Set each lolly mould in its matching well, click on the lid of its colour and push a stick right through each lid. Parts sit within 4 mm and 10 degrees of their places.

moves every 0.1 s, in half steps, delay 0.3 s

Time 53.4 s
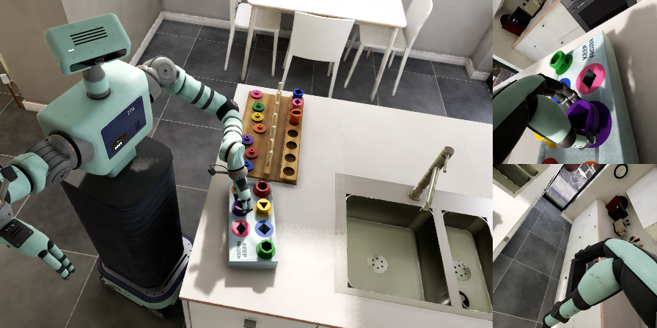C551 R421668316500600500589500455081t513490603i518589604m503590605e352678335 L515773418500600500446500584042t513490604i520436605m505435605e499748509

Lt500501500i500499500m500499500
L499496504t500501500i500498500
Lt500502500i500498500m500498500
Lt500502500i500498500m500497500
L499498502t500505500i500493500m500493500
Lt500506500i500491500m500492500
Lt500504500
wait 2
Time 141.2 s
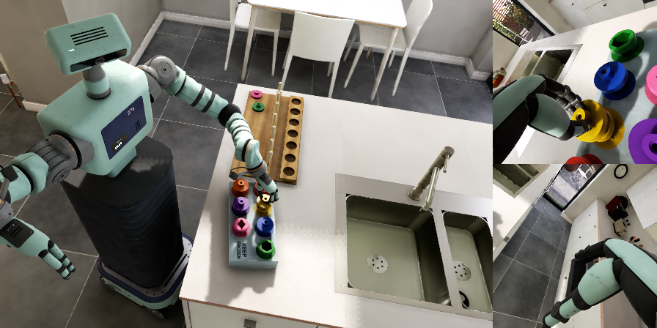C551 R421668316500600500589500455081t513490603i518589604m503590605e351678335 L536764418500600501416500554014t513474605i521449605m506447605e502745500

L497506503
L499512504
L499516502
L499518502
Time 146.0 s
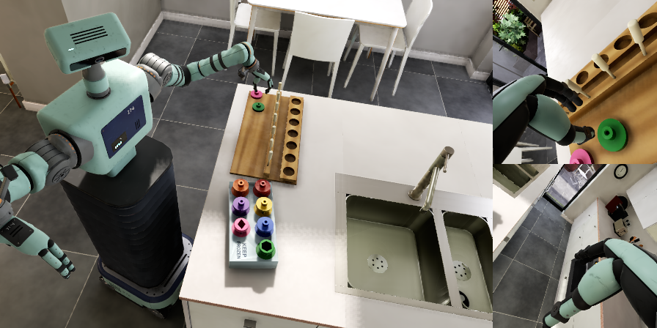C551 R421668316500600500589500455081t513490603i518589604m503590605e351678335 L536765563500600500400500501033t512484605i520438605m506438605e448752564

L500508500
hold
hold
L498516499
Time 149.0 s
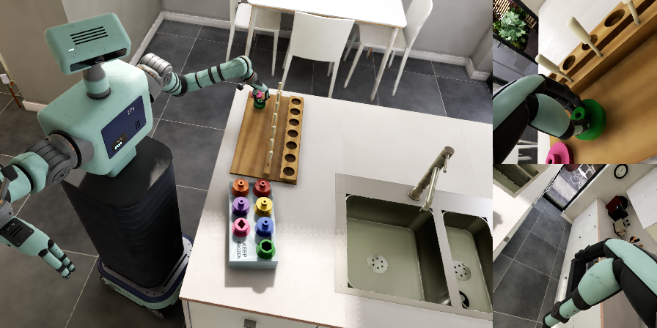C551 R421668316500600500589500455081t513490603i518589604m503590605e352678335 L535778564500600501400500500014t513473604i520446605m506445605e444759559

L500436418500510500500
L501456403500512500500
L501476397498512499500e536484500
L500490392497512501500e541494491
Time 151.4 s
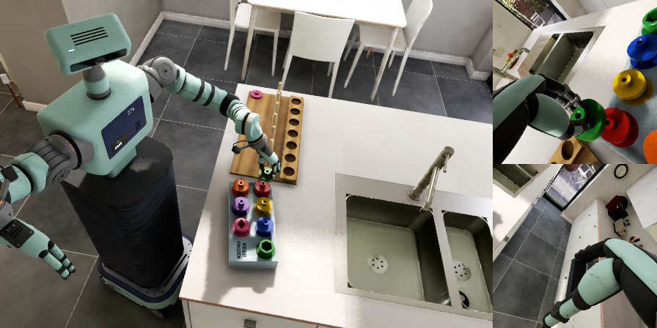C551 R421668316500600500589500455081t513490603i518589604m503590605e352678335 L536753438500600501410499544014t513473604i520447605m506446605e502744512

L499500392496512499500
L500500394496512499500
L499502398499512497500
L497506402499512497500
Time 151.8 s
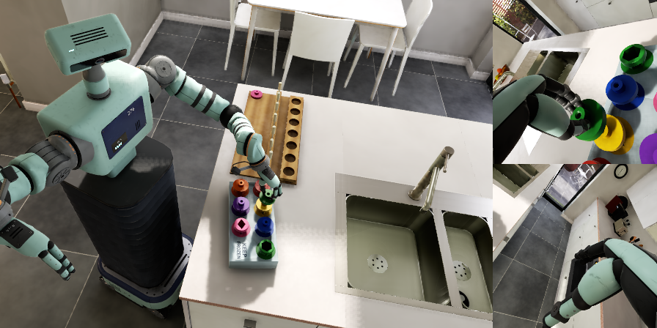C551 R421668316500600500589500455081t513490603i518589604m503590605e352678335 L536754414499600501415499552014t513473604i520447605m506446605e503740492

L499514411498510499500
L498524423498508499500
L499534447496506499500
L498540470497506497500
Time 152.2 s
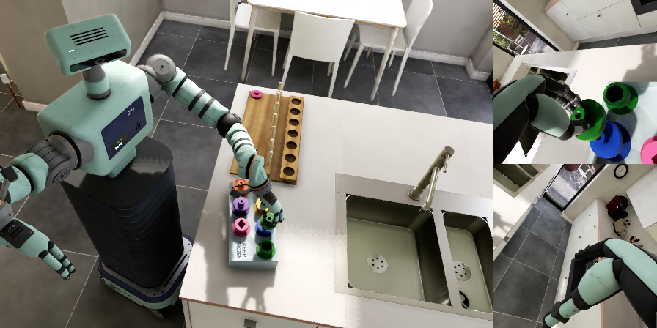C551 R421668316500600500589500455081t513490603i518589604m503590605e352678335 L537755391500600501419499559014t513473604i520447605m506446605e501733474

L498526489
hold
hold
hold
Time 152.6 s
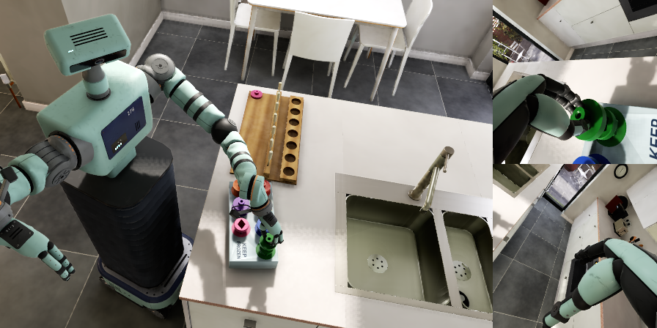C551 R421668316500600500589500455081t513490603i518589604m503590605e352678335 L537762379500600501422499562014t513473604i520447605m506446605e497730464

L497500503
L496504505
L496506505
L498506506
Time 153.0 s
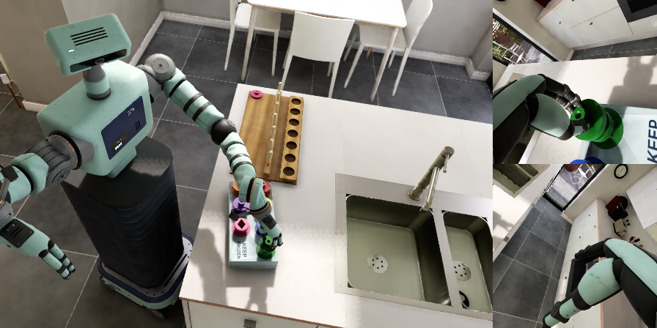C551 R421668316500600500589500455081t513490603i518589604m503590605e352678335 L537764378501600500422500563014t513473604i520447605m506446605e497731464

L499510504
L499516504
L499518504
L499518504
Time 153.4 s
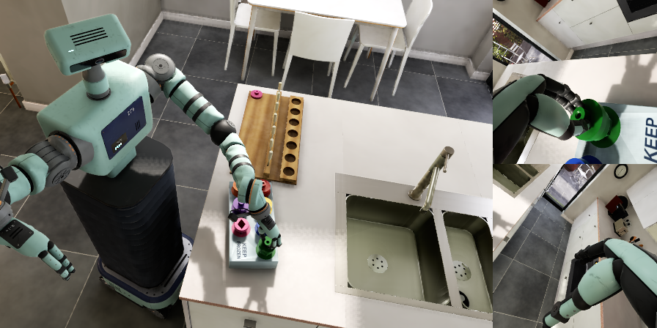C551 R421668316500600500589500455081t513490603i518589604m503590605e352678335 L536766379501600500422500563014t513473604i520447605m506446605e497732465

L499520504
L499524502
L501526503
hold
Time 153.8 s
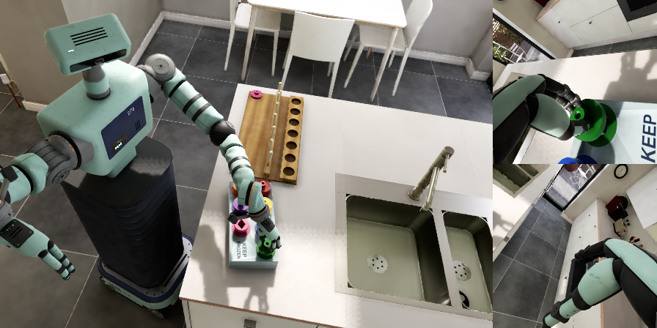C551 R421668316500600500589500455081t513490603i518589604m503590605e352678335 L536769379501600500422501563014t513473604i520447605m506446604e496733465

hold
L502512501t501491497i499504499m500504499
L502500501t500497499i500501500m500502500
L502498501t500501500i500499500m500499500
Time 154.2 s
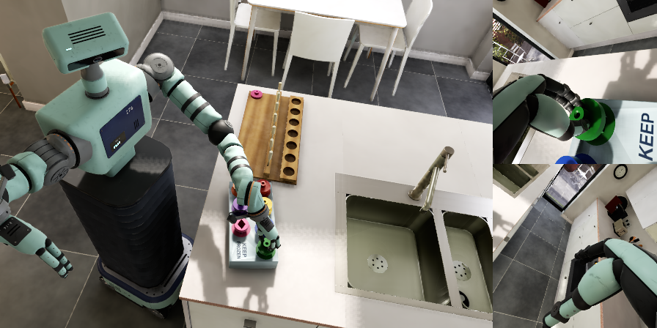C551 R420668317500600500589500455081t513490603i518589604m503590605e352678335 L536769379501600499422501563014t513472604i520447605m506445604e496733464

L499494504t500501500i500499500m500499500
L496468511t500501500i500498500m500498500
L497442520500498500500t500502500i500497500m500497500
L498438550500494500500t500507500i500493500m500494500
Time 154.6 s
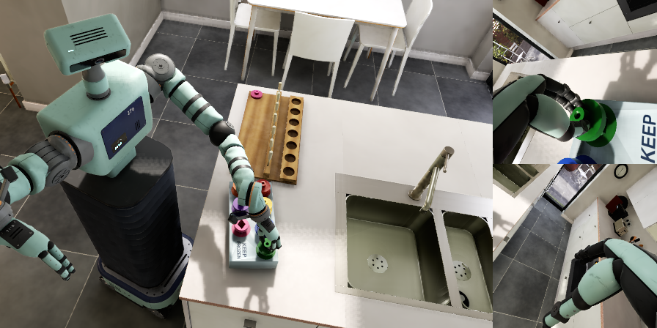C551 R421669316500600500589500455081t513490603i518589604m503590605e352678335 L536769379500600500422500563016t512474604i520446605m506445605e496733464

L498448582500490500500t500508500m500494500e526516561
L498466601499490502500m500497500e523526575
L498482607501490503500e515532579
L499492609502488501500
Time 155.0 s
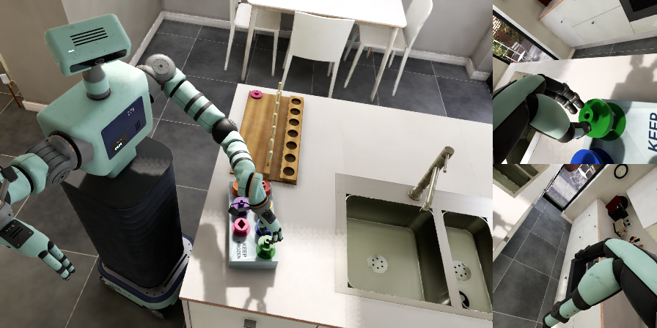C551 R421668316500600500589500455081t513490603i518589604m503590605e352678335 L536760384501600500421500561022t512477604i520443605m506441605e498733469

L498498607502488501500t500501501
L498500607502488501500
L498500607502488501500
L497500609501488503500
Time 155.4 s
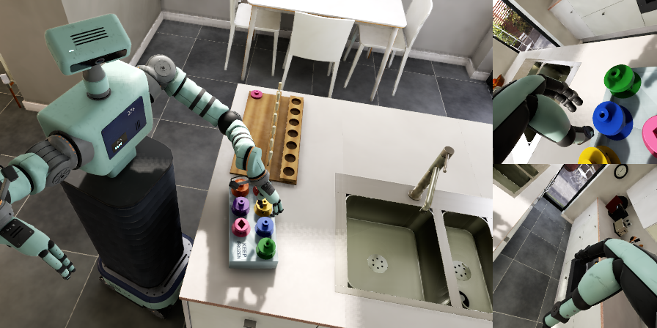C551 R421668316500600500589500455081t513490603i518589604m503590605e352678335 L536755406501600499416501555032t512483604i520438605m506438605e502740486

L497500609501488503500
L500500608502488501500
L500500608502488501500
L498500607502488501500
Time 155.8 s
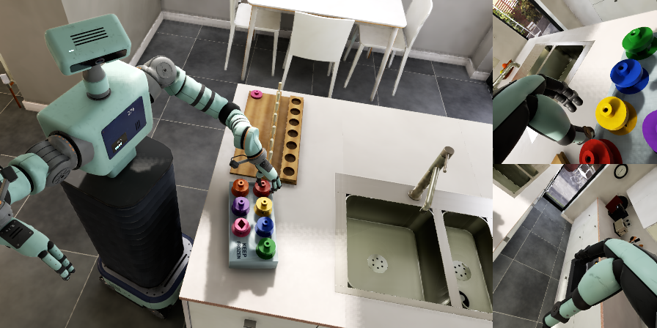C551 R421668316500600500589500455081t513490603i518589604m503590605e352678335 L535756428500600500412501547033t512483605i520438605m506438605e501746505

L497500609499488502500
L497500609499490502500
L497500609502488501500
L498500607502488501500e452492581
